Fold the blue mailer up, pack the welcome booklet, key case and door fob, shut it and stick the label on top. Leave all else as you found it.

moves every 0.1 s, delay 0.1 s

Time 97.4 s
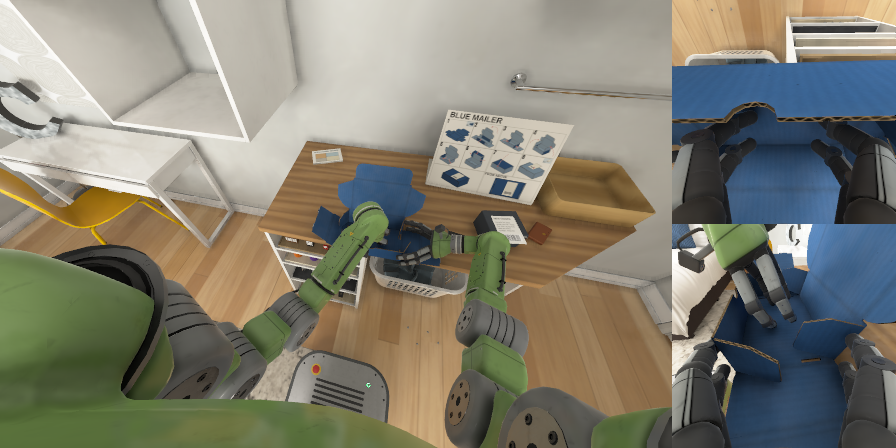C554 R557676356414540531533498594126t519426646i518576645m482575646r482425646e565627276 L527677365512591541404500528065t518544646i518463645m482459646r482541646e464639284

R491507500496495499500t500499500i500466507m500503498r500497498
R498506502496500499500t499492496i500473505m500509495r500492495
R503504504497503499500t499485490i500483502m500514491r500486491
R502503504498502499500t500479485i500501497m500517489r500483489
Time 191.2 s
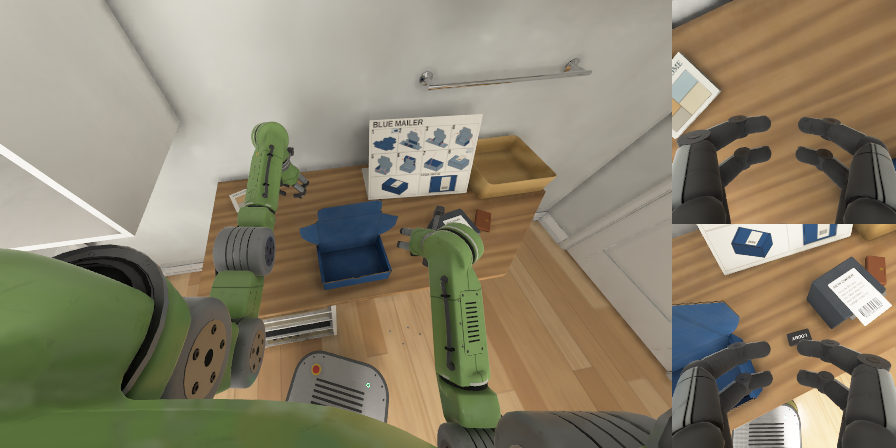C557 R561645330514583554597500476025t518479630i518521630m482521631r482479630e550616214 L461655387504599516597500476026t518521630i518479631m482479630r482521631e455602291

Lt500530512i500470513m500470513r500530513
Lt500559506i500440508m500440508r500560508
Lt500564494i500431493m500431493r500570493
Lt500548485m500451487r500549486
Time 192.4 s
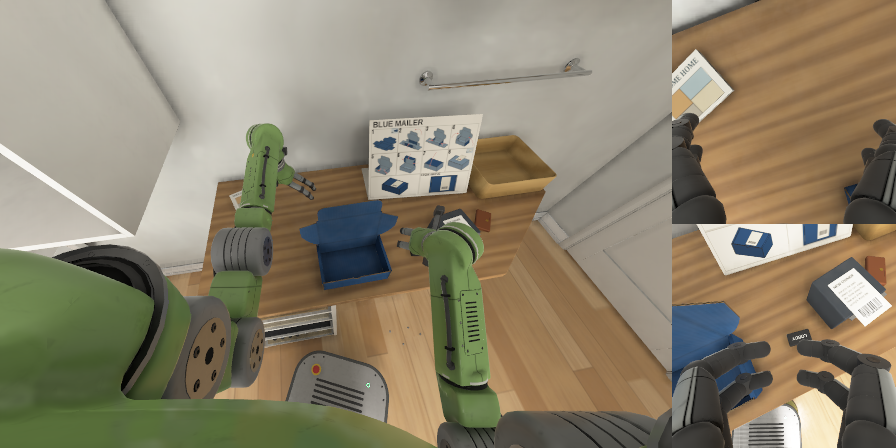C557 R561645330514583554597500476025t518479630i518521630m482521631r482479630e550616214 L451656391500597522599503489126t518596631i518407634m482403632r482596633e451604291

L451505513511482504500t500492504i500511506m500510506r500488507
Re500502528 L452506513512481504500t500498501i500500501m500500499r500499500e490506530
L453509513514480503500i500497498m500501500
L453513513516478503500r500505497
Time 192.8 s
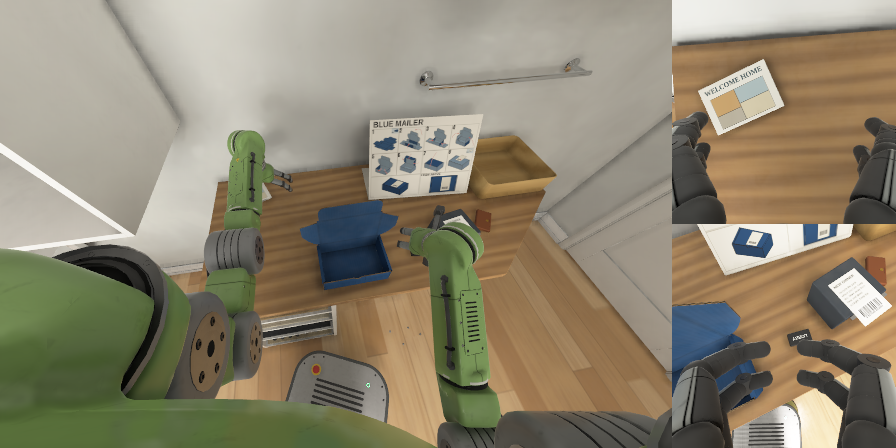C557 R561644330514583554597500476025t518479630i518521630m482521631r482479630e550616214 L429659399487593534598507518126t518591634i518411637m482408635r482590636e446608293

L454517512517477502500
L456519511518477502500
L470514505513484502500
hold
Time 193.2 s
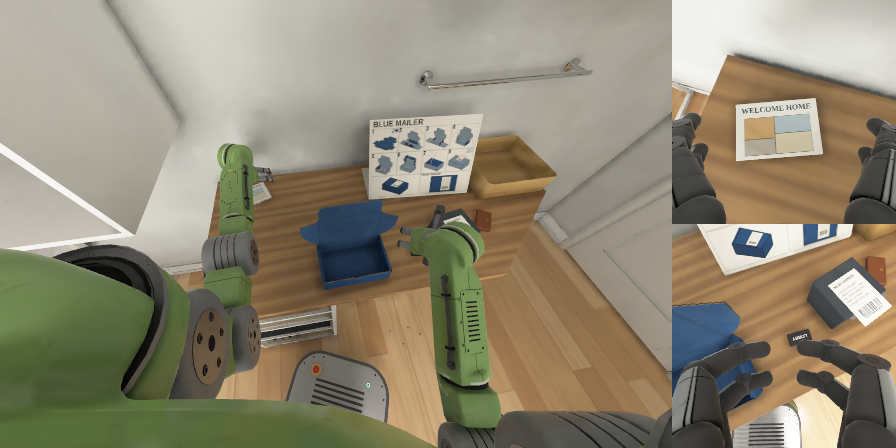C557 R561644330514583554597500476025t518479630i518521630m482521631r482479630e550616214 L410666407471583547587502550126t518593634i518407634m482407634r482594634e443614294

L499502493
L502506490501499500500
hold
L501509488
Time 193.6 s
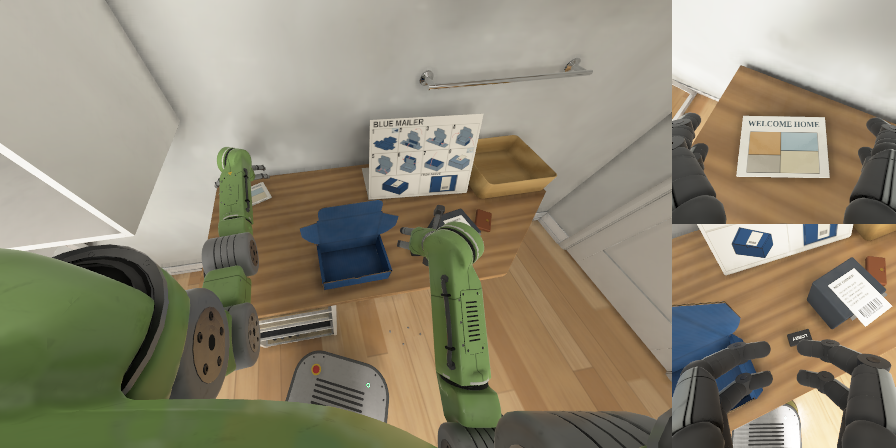C557 R561644330514583554597500476025t518479630i518521630m482521631r482479630e550616214 L408664409469581550585500552126t518593634i518407634m482407634r482594634e443614294

L501510488499500500500e501487524
R499498493 L501521488
L502533489
L502537488
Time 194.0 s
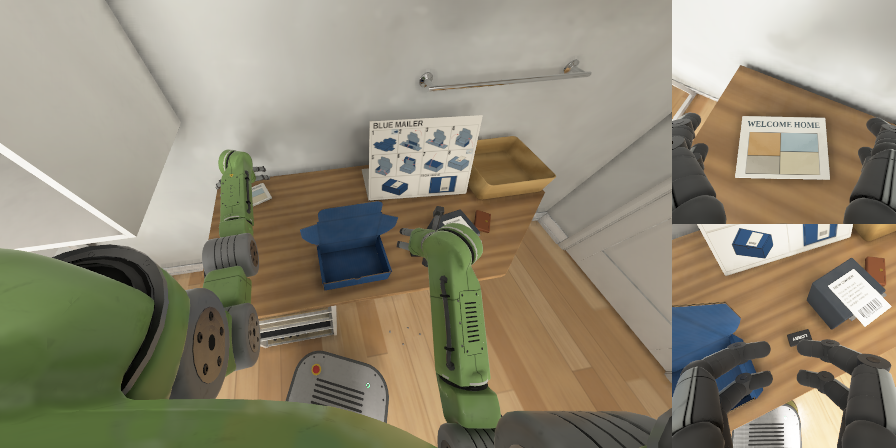C556 R561646330514583554597500476025t518479630i518521630m482521631r482479630e550616214 L408669409469581550585500552126t518593634i518407634m482407634r482594634e443615294

L502530487
L502524487
L502521486
L502517485
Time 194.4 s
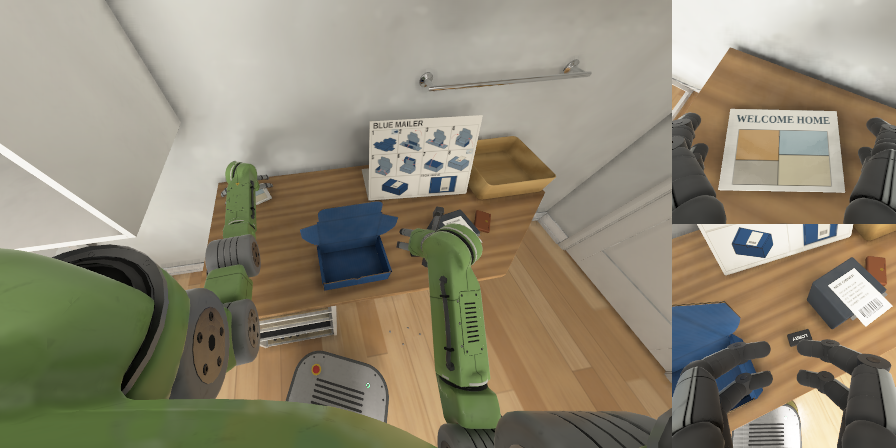C557 R561646330514583554597500476025t518479630i518521630m482521631r482479630e550616214 L408679410469581550585501552126t518593634i518407634m482407634r482594634e443617295

L502514485
L502511486
Lt500499501i500502501m500502501r500498501
Lt500494505i500507505m500507505r500493505
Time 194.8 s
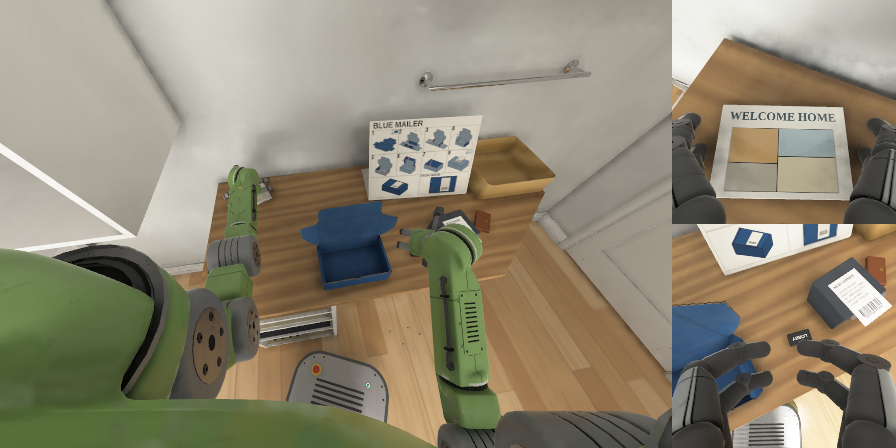C557 R561646330514583554597500476025t518479630i518521630m482521631r482479630e550616214 L408682410469581550585500552126t518593634i518407634m482407634r482594634e442618296

Lt500489508i500512508m500512508r500488508
L501506485t500489508i500512509m500512508r500489508
L501506484t500489507i500512508m500514509r500487508
Lt500491505i500512505m500514508r500485508
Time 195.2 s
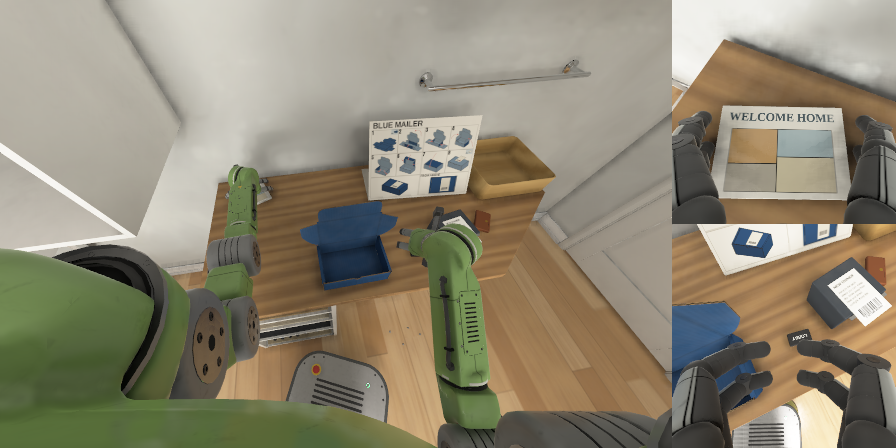C556 R561646330514583554597500476025t518479630i518521630m482521631r482479630e550616214 L408682410469581550585500552126t518582642i518418642m482413639r482588639e442618296

Lt500492503i500515503m500515506r500484507
Lt500494502i500512501m500502501r500485506
Lt500495501i500511500m500501500r500493503
L501511486i500511500r500499500
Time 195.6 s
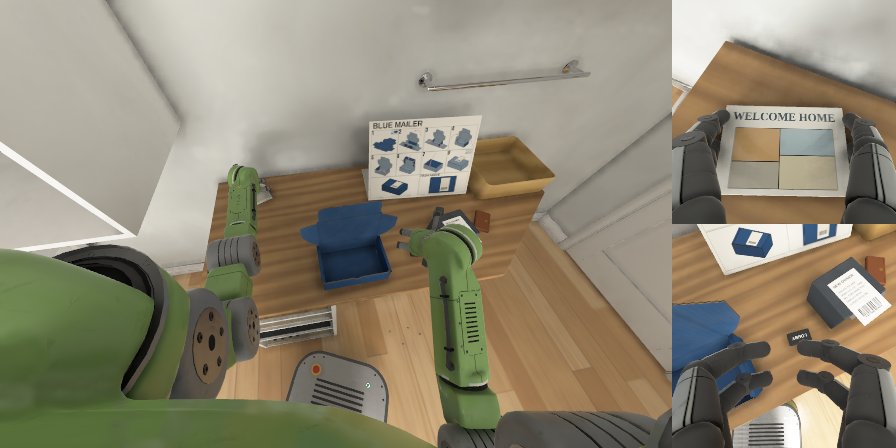C556 R561646330514583554597500476025t518479630i518521630m482521631r482479630e550616214 L408681410470581550586500552121t518572646i518435646m482417641r482582642e442618296

Lt500497500i500505500
Lt500496500i500505500r500501500
Lt500493500m500501501r500501500
Lt500491500r500501500
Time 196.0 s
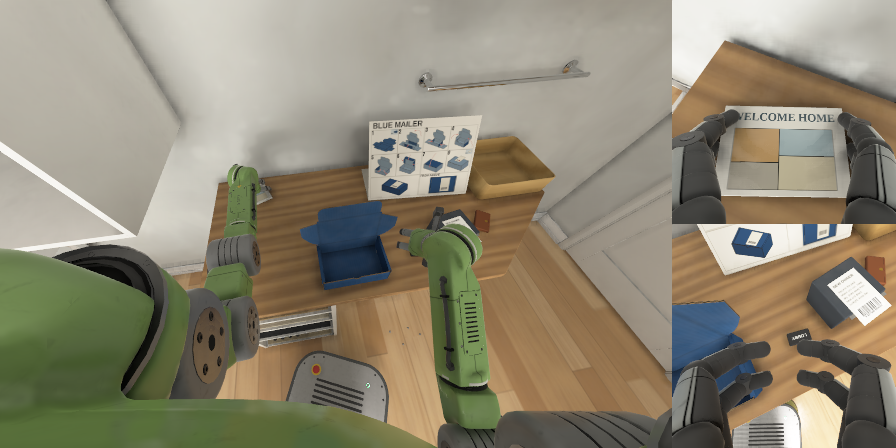C556 R561646330514583554597500476025t518479630i518521630m482521631r482479630e550616214 L408681410470581550585500552107t518566647i518443646m482416641r482584641e442618296

L501510485
Lt500495500
Lt500497500
Lt500504501i500504501m500506503r500494503
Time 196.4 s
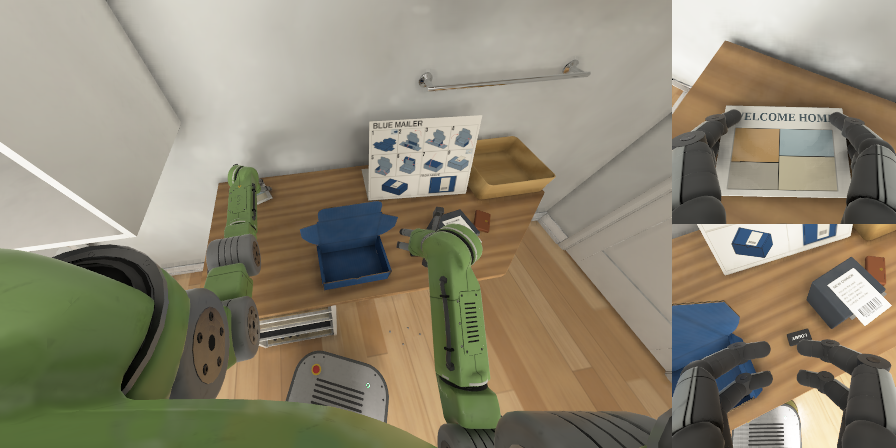C556 R561646330514583554597500476025t518479630i518521630m482521631r482479630e550616214 L408681410469581550585500552097t518557647i518444646m482416641r482585641e442618296

Lt500501501i500512501m500515506r500486506
Lt500493502i500521500m500524509r500476509
Lt500487502i500525498m500531510r500470510
hold
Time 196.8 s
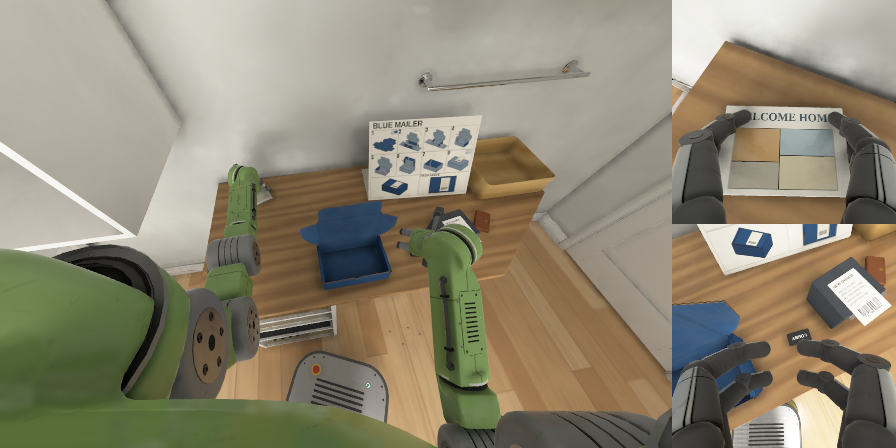C556 R561646330514583554597500476025t518479630i518521630m482521631r482479630e550616214 L408681410469581550585500552073t518552649i518464647m482419643r482582642e442618297

Lt500492500i500512498m500531509r500470509
Li500505499
Li500502500
hold
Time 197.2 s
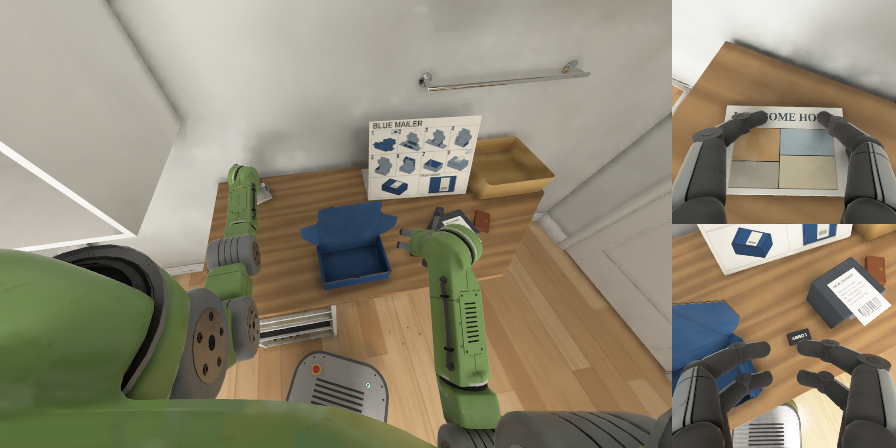C556 R561646330514583554597500476025t518479630i518521630m482521631r482479630e550616214 L408681410469581550585500552054t518544649i518474645m482419643r482582642e442618297

hold
hold
R500498497500500500500 L501510486
R508499508494500501500e502505557 L501506486e501491523
R517500520488500503500 L501500487
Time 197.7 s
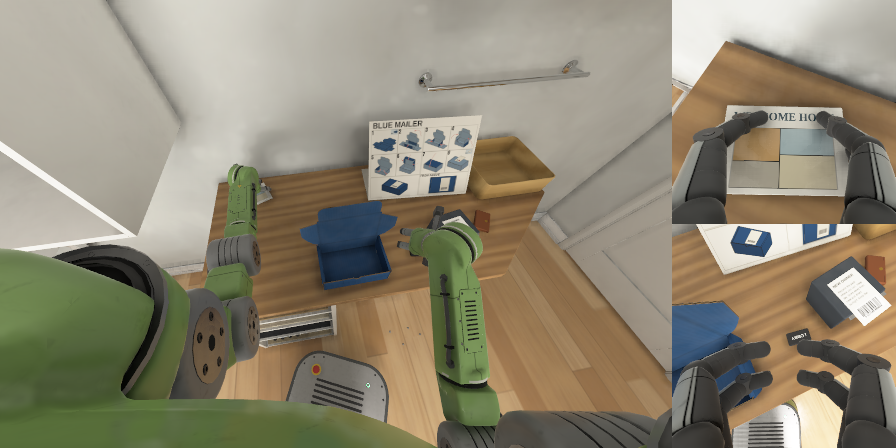C556 R563645333513585550597499476025t518479630i518521630m482521631r482479630e550617220 L408680410469581550585500552054t518544649i518474645m482420643r482581642e442617296

R528499521487500504500 L501487489
R537500513487500503500 L501471490
R543495502492500502500 L501462487
R545498488495500502500 L502457486
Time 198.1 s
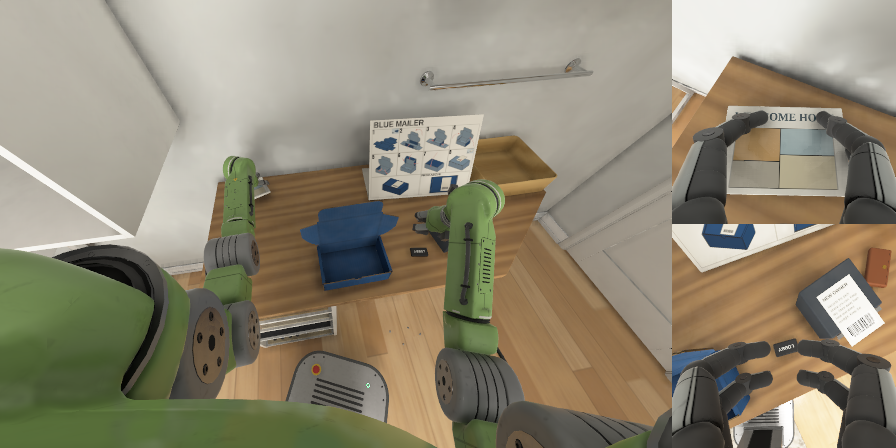C557 R578645341509594534597500476025t518479630i518521630m482521631r482479630e555610239 L408667410469581550586500552054t518544649i518474645m482420643r482581642e443613293

R545502480497500502500 L516473479499504499500
R545506478497500501500 L534496471497511499500
R544510478496500501500 L543506468497514499500
R543515478494501502500 L545506469498515499500
